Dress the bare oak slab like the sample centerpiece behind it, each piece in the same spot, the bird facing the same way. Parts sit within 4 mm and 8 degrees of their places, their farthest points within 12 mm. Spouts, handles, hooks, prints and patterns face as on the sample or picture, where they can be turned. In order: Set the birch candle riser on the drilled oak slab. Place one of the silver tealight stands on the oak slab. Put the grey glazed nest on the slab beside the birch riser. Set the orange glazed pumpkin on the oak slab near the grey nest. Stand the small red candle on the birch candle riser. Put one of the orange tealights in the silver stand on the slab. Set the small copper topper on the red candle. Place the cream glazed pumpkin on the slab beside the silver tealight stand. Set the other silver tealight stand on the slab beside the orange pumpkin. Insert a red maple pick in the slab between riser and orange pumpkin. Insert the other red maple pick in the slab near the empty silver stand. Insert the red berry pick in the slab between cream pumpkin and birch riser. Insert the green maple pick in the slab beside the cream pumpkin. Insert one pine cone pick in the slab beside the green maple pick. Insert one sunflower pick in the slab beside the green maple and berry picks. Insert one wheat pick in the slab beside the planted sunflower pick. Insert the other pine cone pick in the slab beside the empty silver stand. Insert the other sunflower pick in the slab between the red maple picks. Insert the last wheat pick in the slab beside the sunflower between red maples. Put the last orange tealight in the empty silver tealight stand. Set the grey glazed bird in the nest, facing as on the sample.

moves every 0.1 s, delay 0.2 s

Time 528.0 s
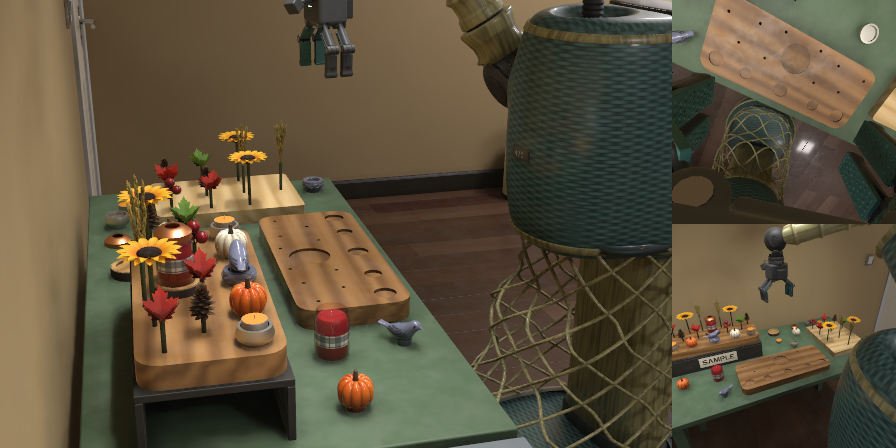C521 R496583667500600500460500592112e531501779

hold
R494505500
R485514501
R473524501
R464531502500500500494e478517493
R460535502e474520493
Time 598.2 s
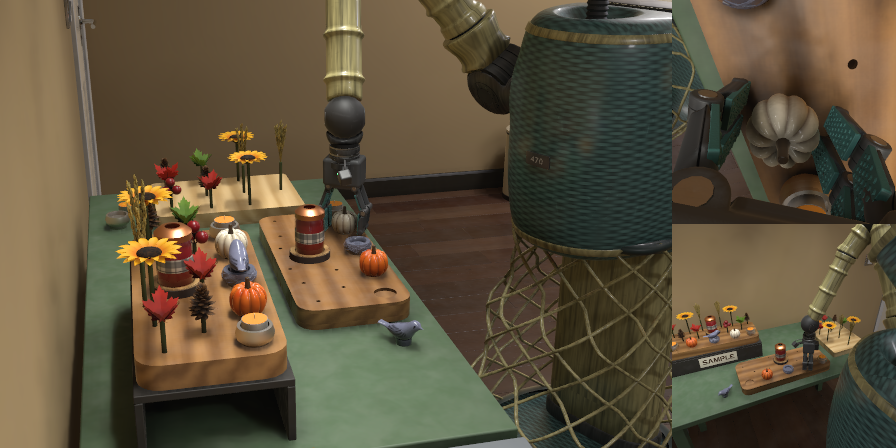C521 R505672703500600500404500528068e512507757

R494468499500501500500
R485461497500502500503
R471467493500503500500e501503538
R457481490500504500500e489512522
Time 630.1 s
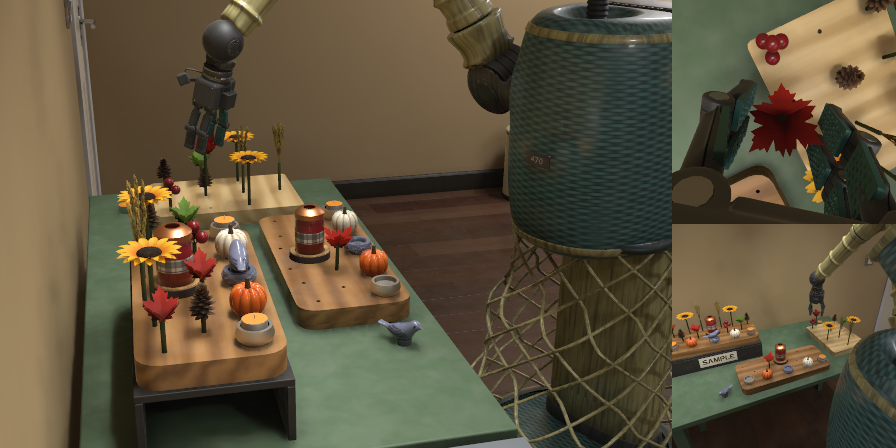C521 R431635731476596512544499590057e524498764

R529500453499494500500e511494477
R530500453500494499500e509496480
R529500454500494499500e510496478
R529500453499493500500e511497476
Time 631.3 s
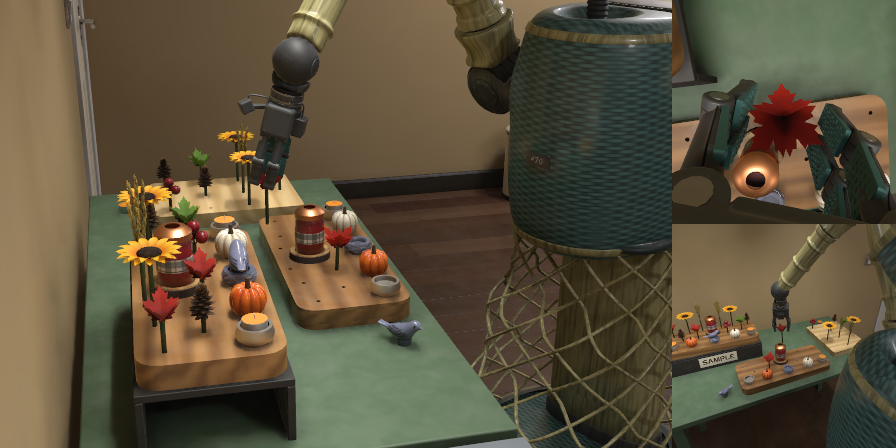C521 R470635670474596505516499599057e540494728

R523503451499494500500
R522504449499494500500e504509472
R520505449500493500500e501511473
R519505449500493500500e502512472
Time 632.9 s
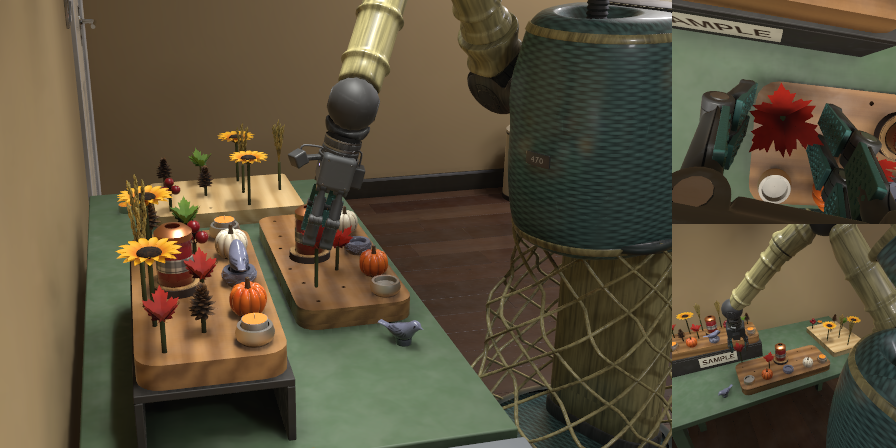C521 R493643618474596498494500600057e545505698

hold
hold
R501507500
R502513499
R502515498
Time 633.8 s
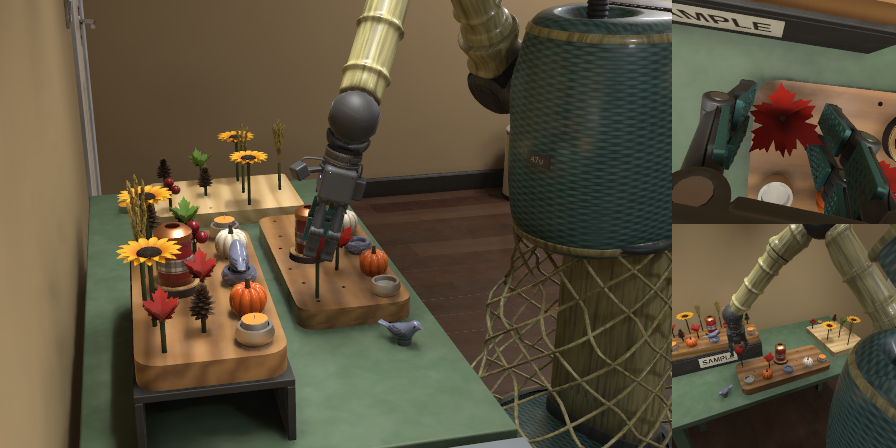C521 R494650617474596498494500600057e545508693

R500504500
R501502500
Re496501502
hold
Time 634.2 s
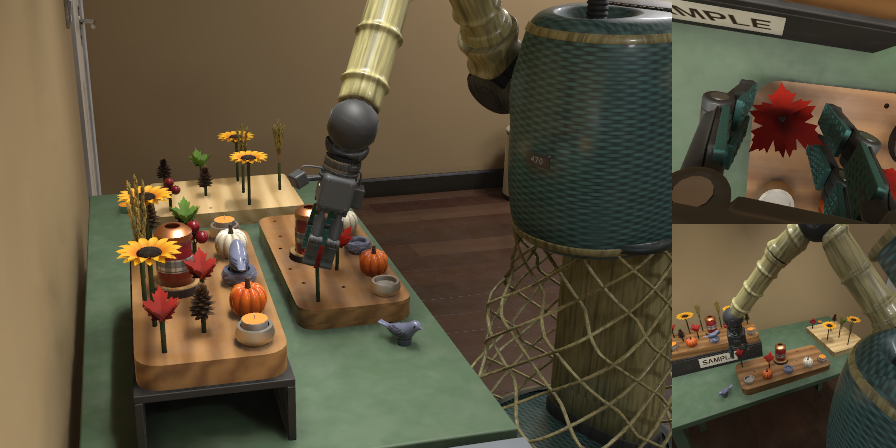C521 R493652617474597498494500600057e544510692

hold
hold
hold
hold
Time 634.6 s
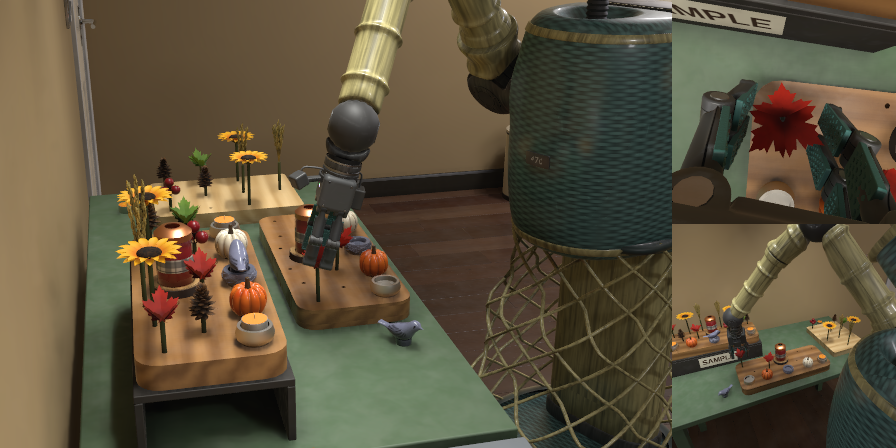C521 R493652617474597498494500600057e543510693

R501499499
hold
hold
hold
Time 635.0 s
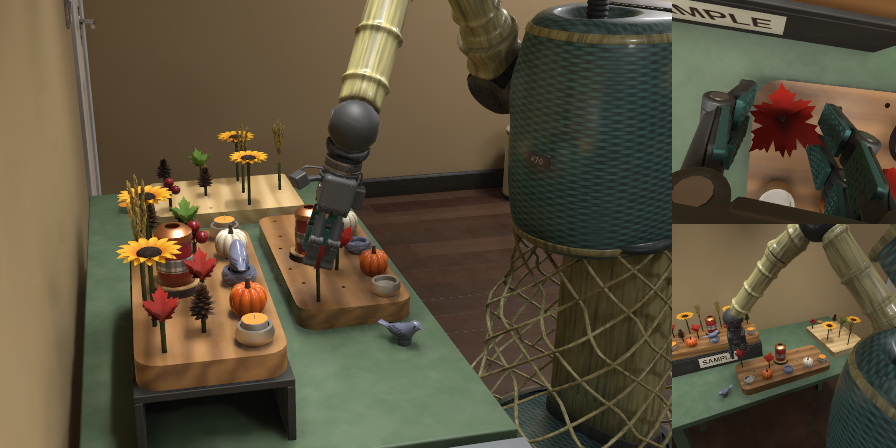C521 R493652617474596499494500600057e544510693

R500505500
R500510500
R500512500
R500511500
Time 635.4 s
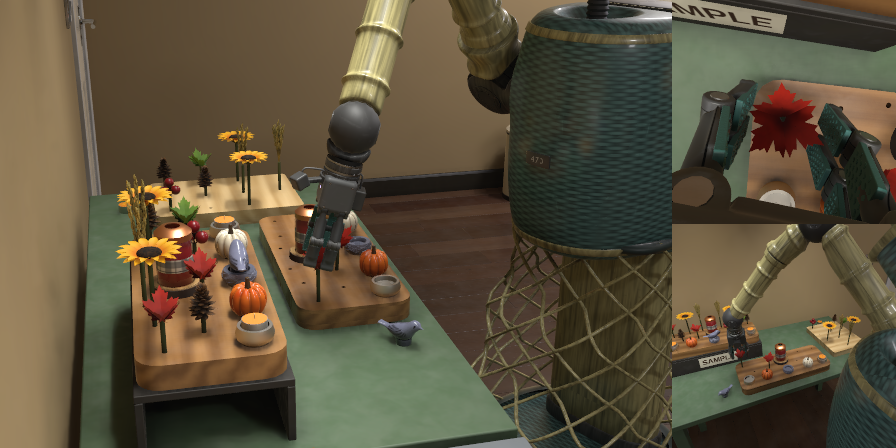C521 R493654617474597498494500600057e543511691

R501508500
R501504500500500500520
R500503499
hold
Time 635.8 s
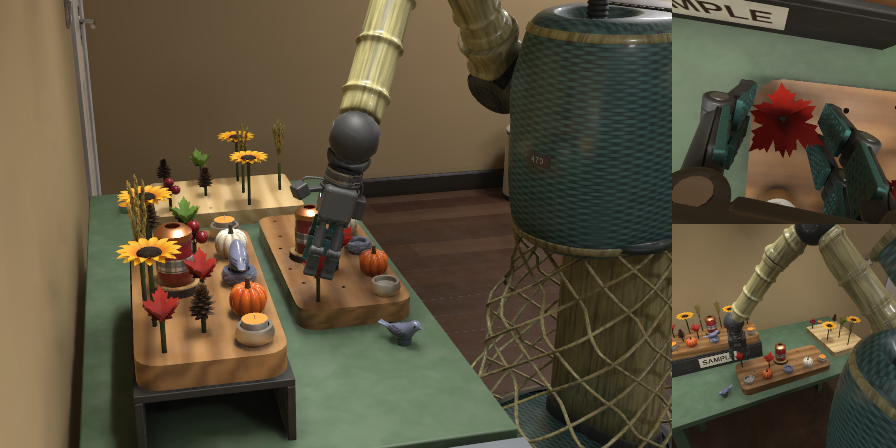C521 R494657617473596498494500600058e544512689

R500500500
R501497501
R500487500
R498475500
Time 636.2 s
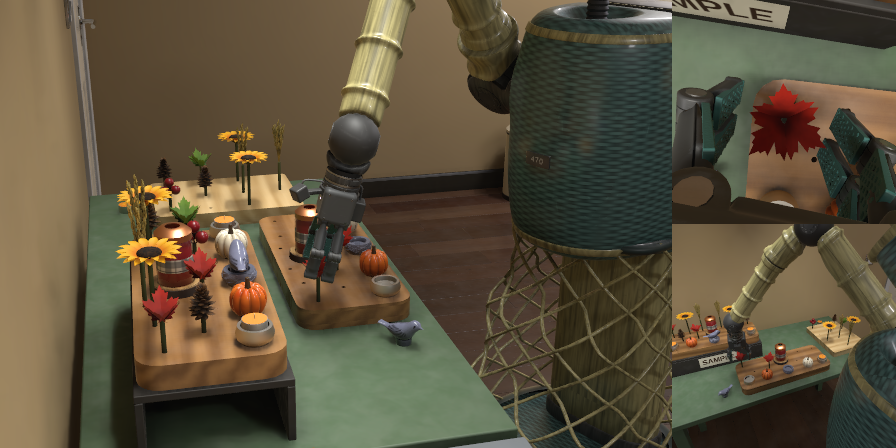C521 R494657617474596499494500600077e543512689

R490465505500499500500
R479460510500498500500e486485534
R469463515500496499500e479488539
R464469521500495499500e478491538
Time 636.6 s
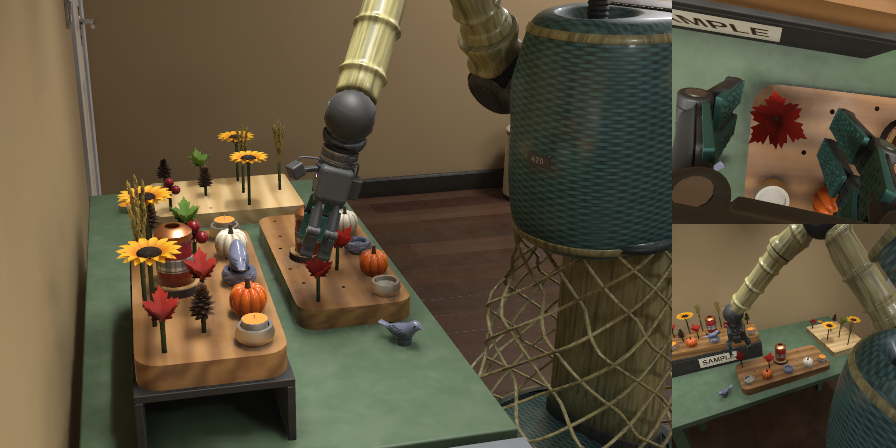C521 R489643619474596498492500600077e541506699

R465477528500495500500e478493538
R466484534500495500500e479495539
R467490539500495500500e480496539
R468494542500495500500e481497539
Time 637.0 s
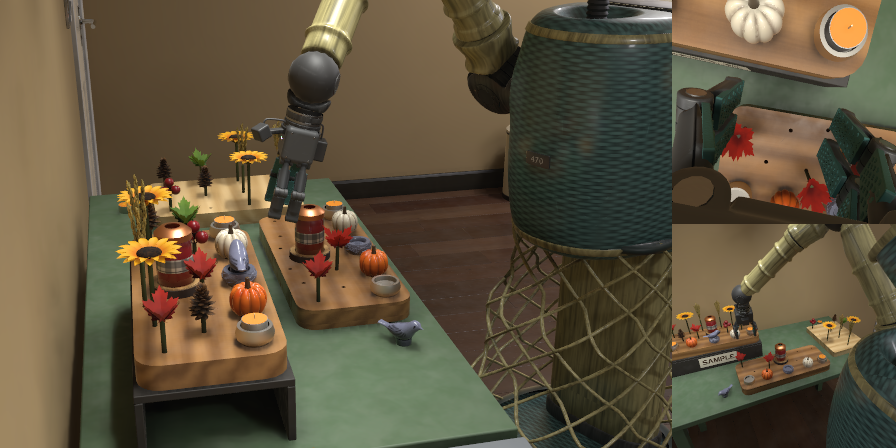C521 R473633631475597496484500599077e531503717

R469497543501495501500e482499538
R471499543501496501495e483501538
R471499543500496500500
R471499543500495500492
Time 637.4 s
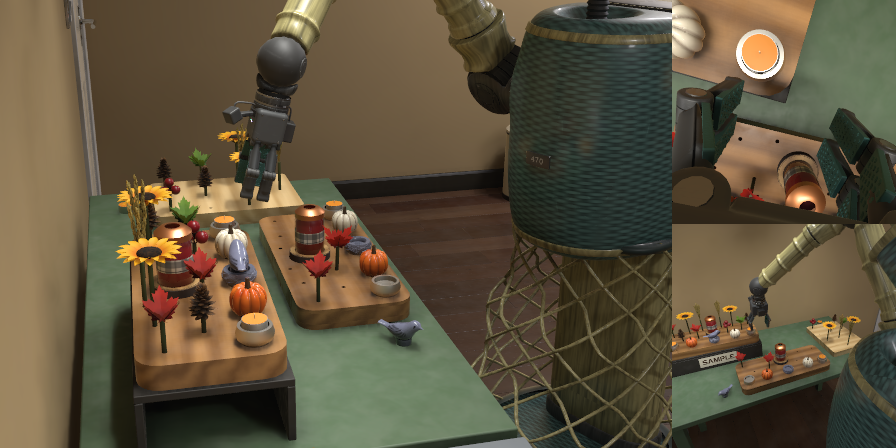C521 R459631649475597494477500597076e523503734

R471500544501495500500
R472500544501496500500e485506541
R472499544500496500500e485508543
R471500544500496500500e487509542
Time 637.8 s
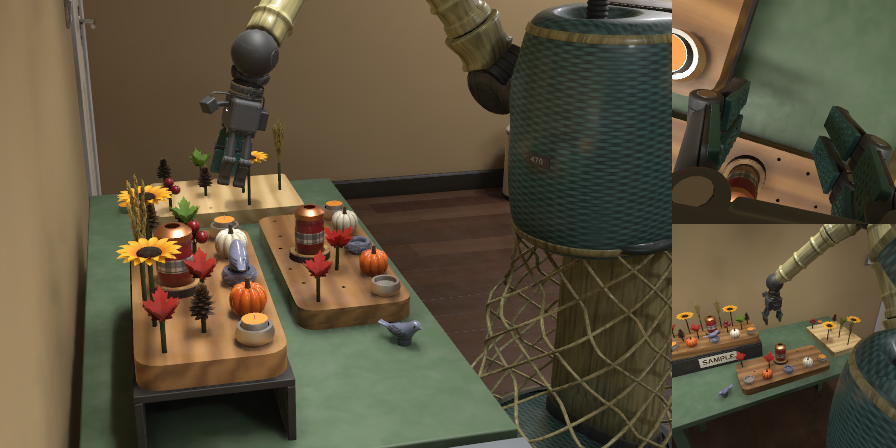C521 R446631669476597492470500595068e516505753

R471500543500495500500e488511541
R471500543501495501500e489512542
R471499544501496501500
R472499544500496500500
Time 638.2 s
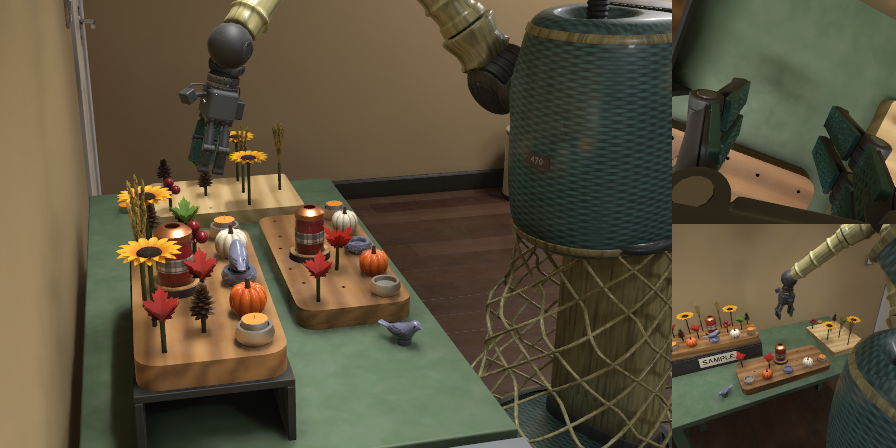C521 R433631688476597490463500593068e510510772

R472501544500495500500
R472502544501495500500e492518539
R474504544501495500500e493520539
R476507545500495500500e494520538
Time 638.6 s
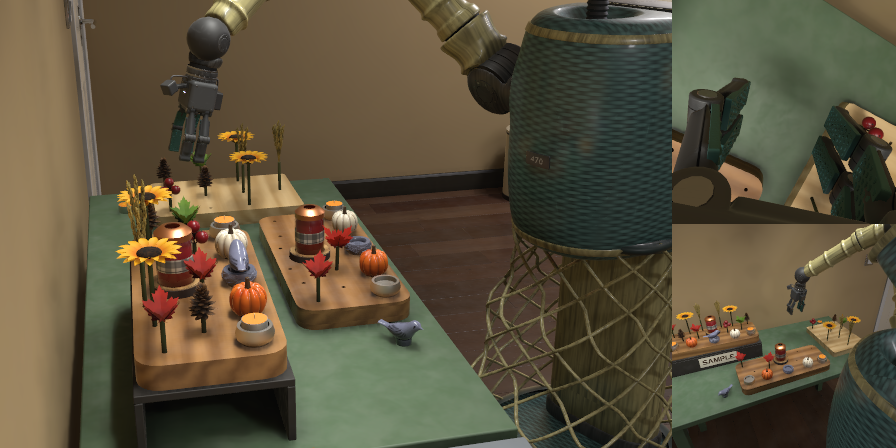C521 R420631708477597488456500590068e506517790

R479511546500496501500e496520537
R484516545500496501500e497521535
R491523543501495500500e498521532
R497528538501495500500e499519528
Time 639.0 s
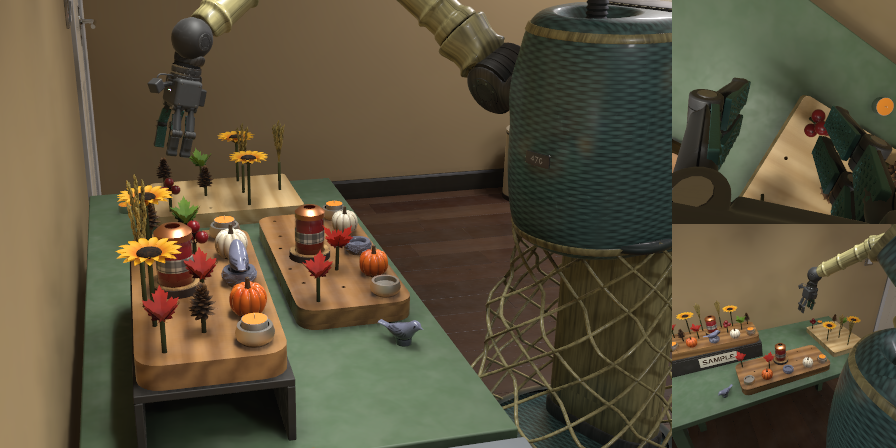C521 R411637728478597486449501586068e503527807

R499527526e498515518
R499521513500499501500
R500512504
hold
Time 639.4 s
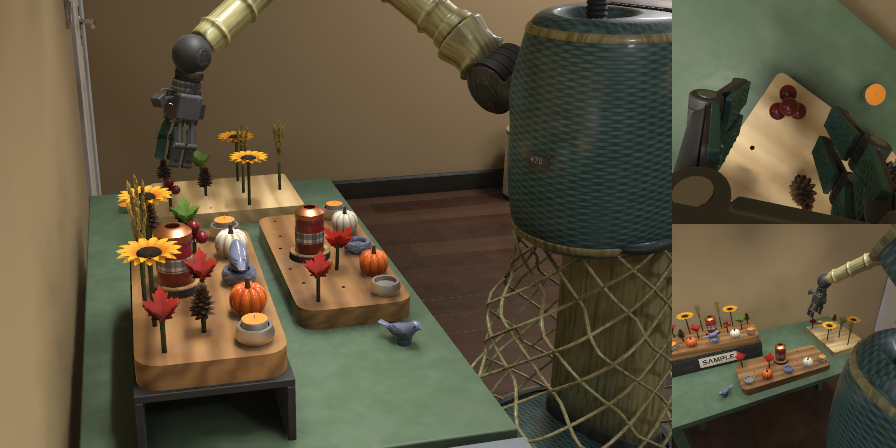C521 R409648740478597485445500584068e502534816

R501498499501500500500
hold
R500501499
R499507499
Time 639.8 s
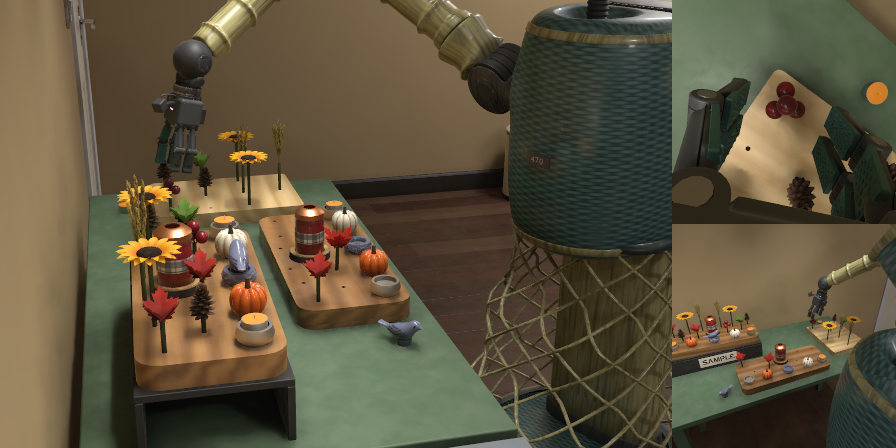C521 R409649740478597486445500584068e502534816

R498513499
R497519498
R496522498
R496519497
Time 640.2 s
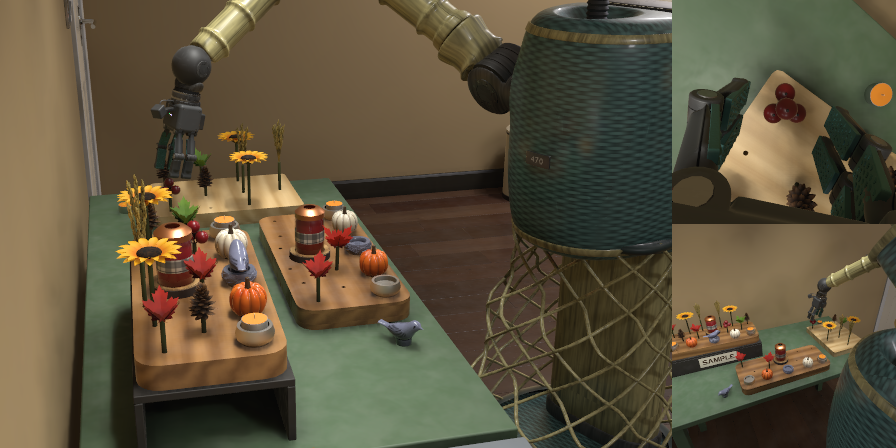C521 R408655740478597486445500584068e499536813

R497514498e492510498
R499509498e495508501
R500505499e497504500
R500502499e499501499
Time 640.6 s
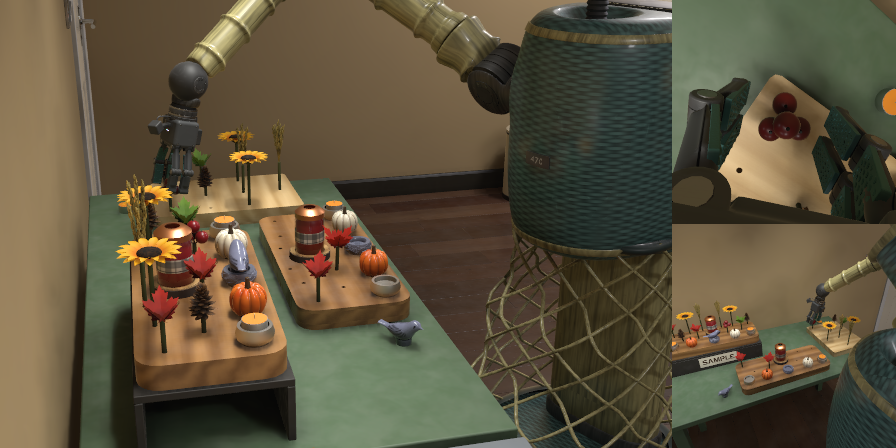C521 R407662739478597486445500584068e496540812

Re500500499
hold
R501499500500500500460
R501499500500500500460
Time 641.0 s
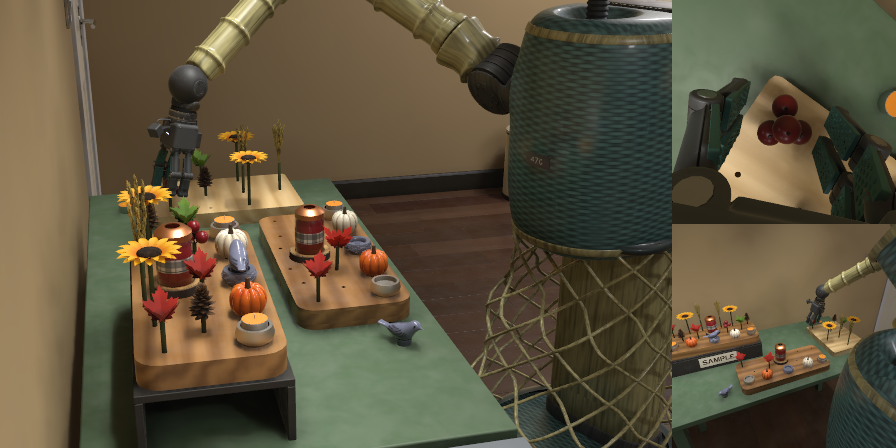C521 R406662739478597486445500584068e495540811

R501499499500500500460
R501499499500500500460
R501500499500500500490
R501500499500500500490
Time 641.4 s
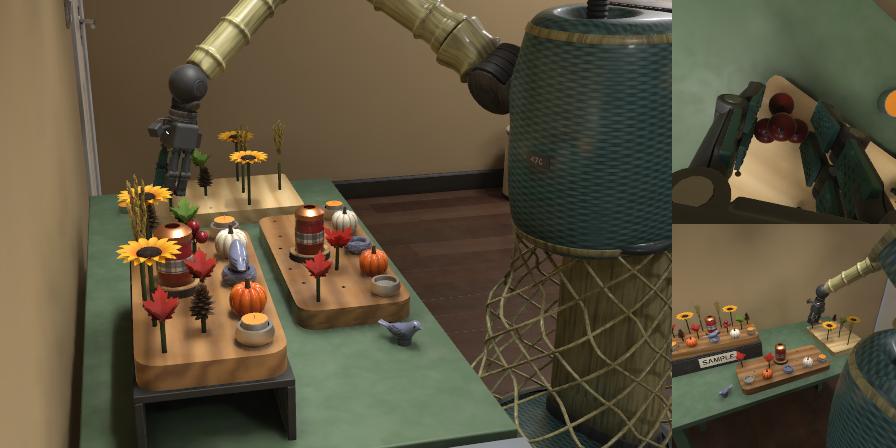C521 R406662739478597486445500584044e496540811

R501500499500500500490
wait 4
R500490499
R501479499
R505469496500499500500
R513468493
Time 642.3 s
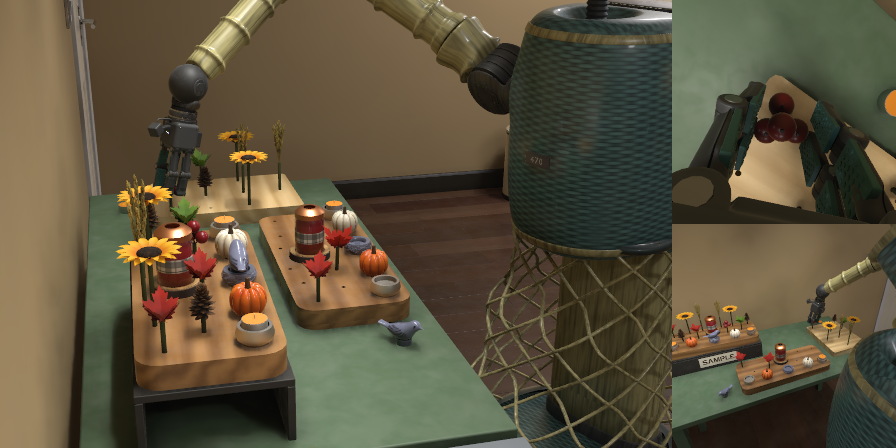C521 R406660739479597486445500584044e497539812

R527475484500497500500e515483504
R538481478500495500500e516482502
R543484476500495500500e516479498
R544485475500495499500e516480497
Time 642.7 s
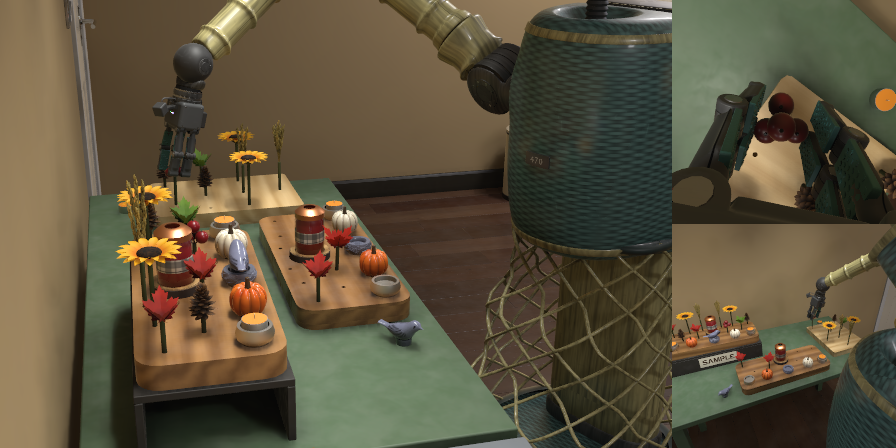C521 R415648734479597485442500582044e504530813

R545487474500494499500e515481496
R546488473500494499500e515482494
R546490474500494499500e514482492
R546492474500495500500e513483491
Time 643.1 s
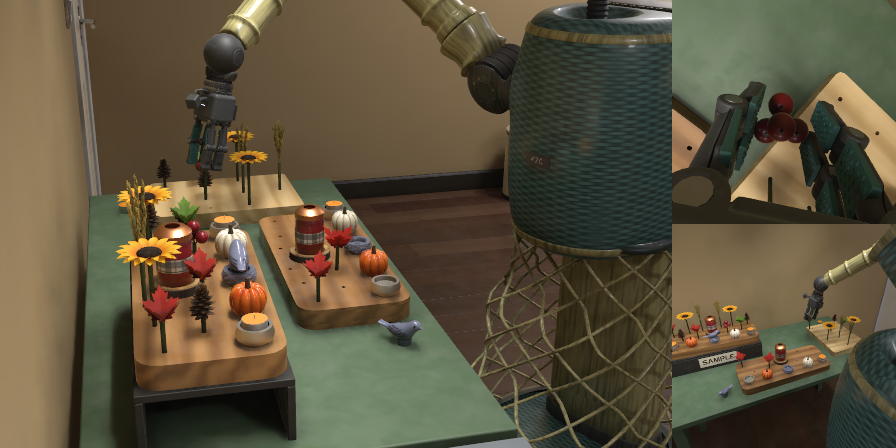C521 R434642724480597483436500577044e511521811

R546495473500495500500e511484489
R547498473500494499500
R547500473500494499500
R546502473499494499500e508485481
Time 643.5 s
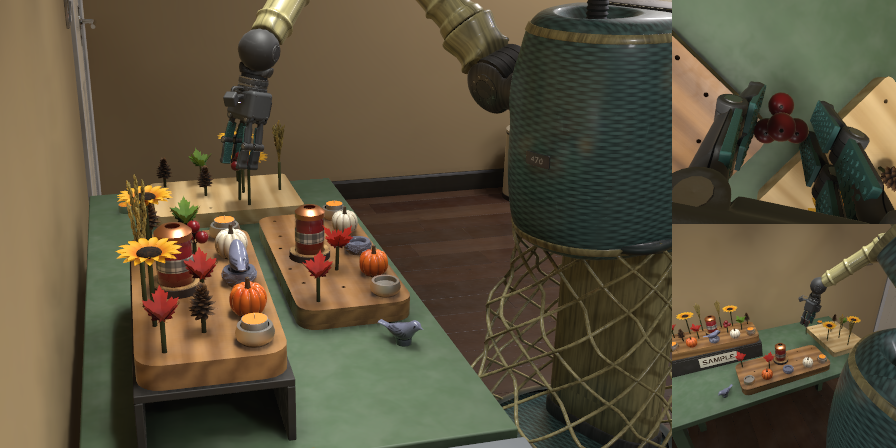C521 R455639712481597482430499571044e517513805

R546504473499494499500e506487479
R546506474500494499500e506487475
R546507474500495500500e506486471
R543507475499495500500e506487469
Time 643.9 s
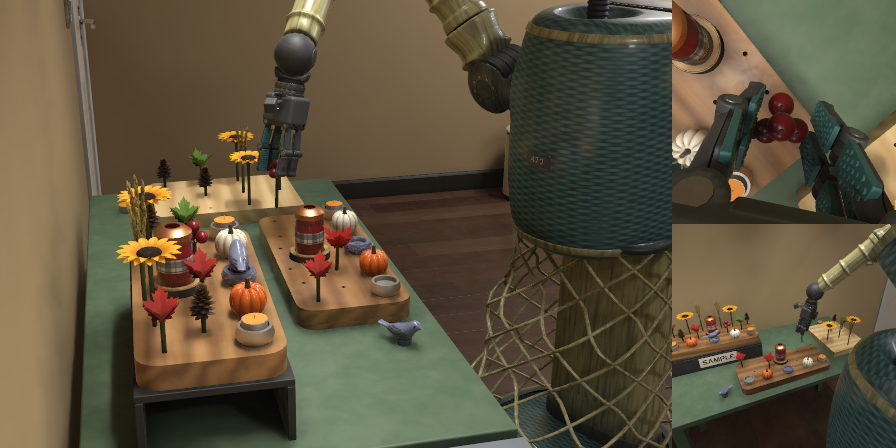C521 R475641701483597481424499565044e521505793

R532510482499496499500e503491472
R518513489e499497478
R507509495500499499500e498500488
R502503499e498501497
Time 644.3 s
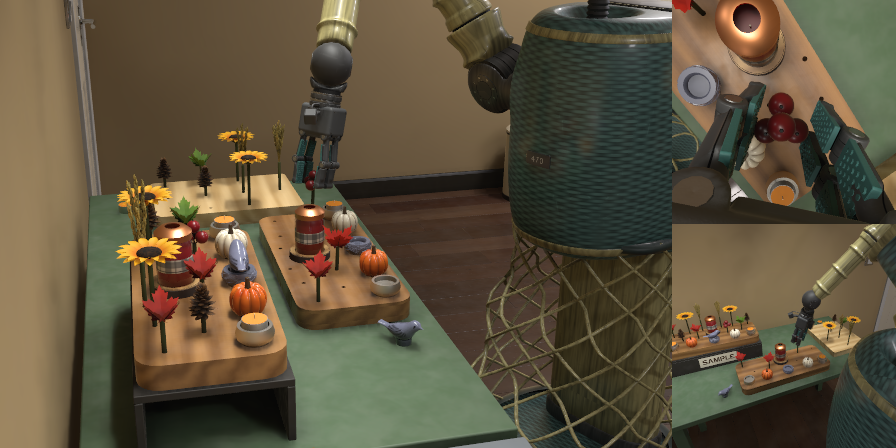C521 R491645692484597480420499560044e523500780

hold
hold
R500500499
R500500500
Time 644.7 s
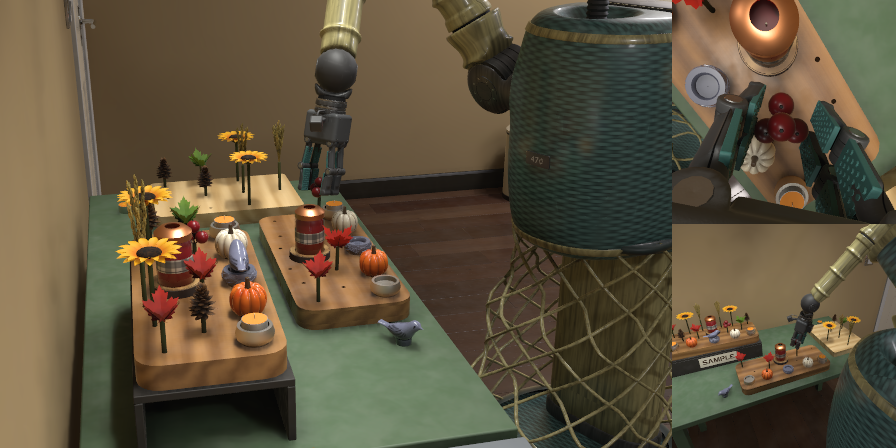C521 R492646692485597480420500560044e523501779

R500500500
R499500500
hold
R500500500
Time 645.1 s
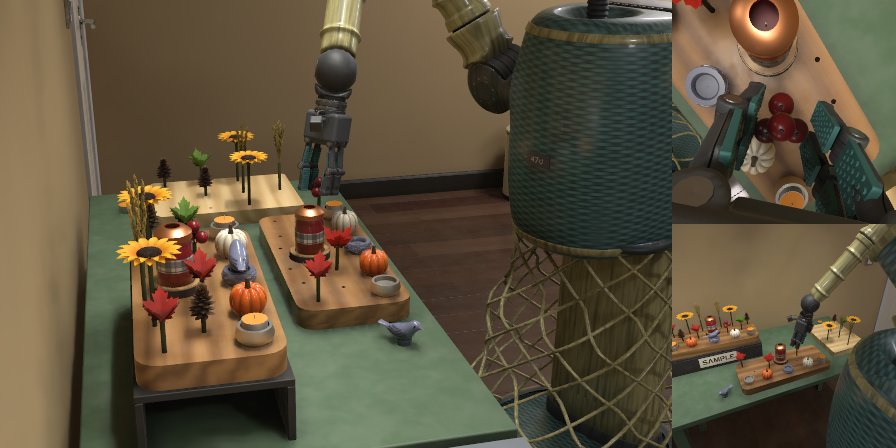C521 R492646691485597480420500560044e522501779

hold
hold
R501507500
R502513501
R502515500
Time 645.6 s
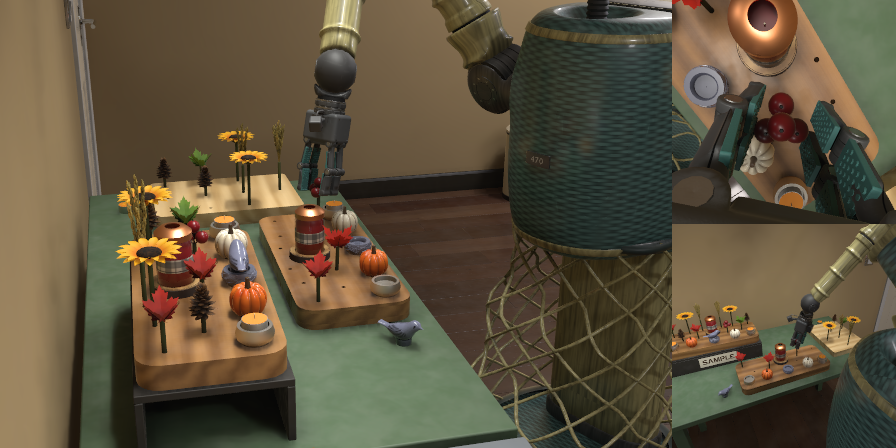C521 R492647691485597480420500560044e522501778

R502513500
R500510499
R499507498
R499505498e498501494
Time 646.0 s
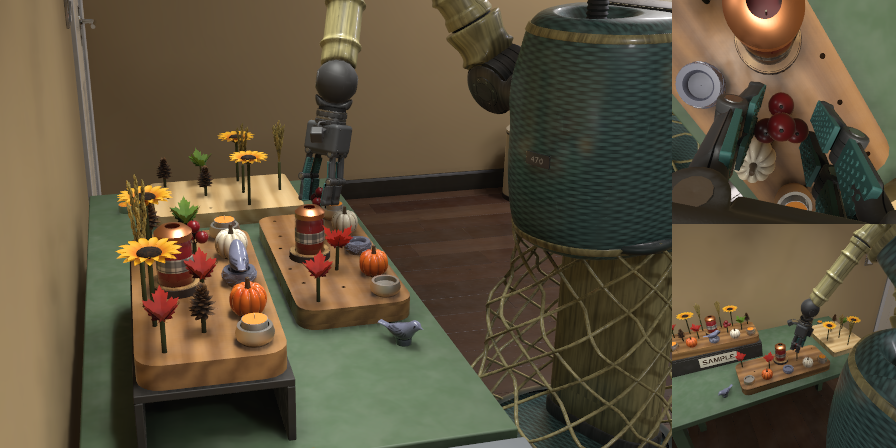C521 R492653692485597480420500560044e522500770

R500504500e499501496
Re500500498
hold
hold
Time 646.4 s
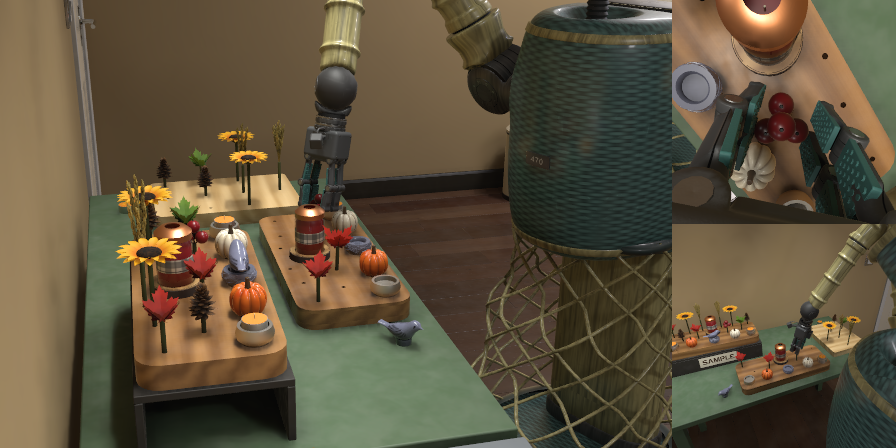C521 R492656691485597480420500560044e521501767

R500505500
R501510500
R501512499
R501511499
